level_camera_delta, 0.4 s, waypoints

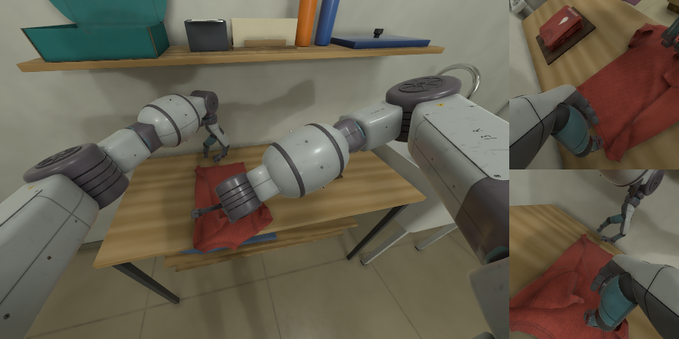R -82 519 343, 0 100 0, -21 0 98, 42, tips 21 27 153, 30 89 155, 6 90 154. L -206 503 635, -51 85 -10, -83 -52 -18, 24, tips 21 -36 153, 30 -80 154, 6 -80 154. Base. Camera 592, 0 68 73, 100 0 0

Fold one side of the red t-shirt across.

R590492518500500500500t500500500i500500500m500500500 L537493507510500449500t500500500i500499500m500500500 B500500500
